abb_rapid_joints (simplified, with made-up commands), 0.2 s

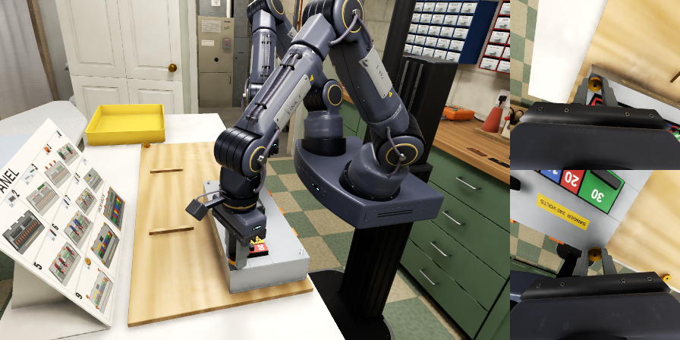R joints -17 44 25 112 -44 51 -141, 354 10 99, 0 0 -100, 56 -83 0, 23. L joints -19 45 -53 92 21 51 167, 489 345 98, 0 0 -100, 35 -94 1, 24. Torso joints 576. Base. Camera 605 809 532, -26 -85 -45, -96 27 6
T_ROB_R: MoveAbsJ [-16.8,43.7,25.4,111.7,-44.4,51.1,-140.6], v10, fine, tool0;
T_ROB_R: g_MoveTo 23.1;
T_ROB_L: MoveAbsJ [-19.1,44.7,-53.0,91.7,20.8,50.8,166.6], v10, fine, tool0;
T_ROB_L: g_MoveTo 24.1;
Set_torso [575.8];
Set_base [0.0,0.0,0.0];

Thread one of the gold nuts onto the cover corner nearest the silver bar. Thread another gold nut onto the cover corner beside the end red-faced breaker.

T_ROB_R: MoveAbsJ [-18.4,43.7,23.0,112.5,-44.4,48.8,-133.2], v50, fine, tool0;
T_ROB_R: g_MoveTo 0.1;
T_ROB_L: MoveAbsJ [-18.9,46.0,-53.4,91.5,21.8,50.7,159.0], v30, fine, tool0;
T_ROB_L: g_MoveTo 0.0;
Set_torso [576.8];
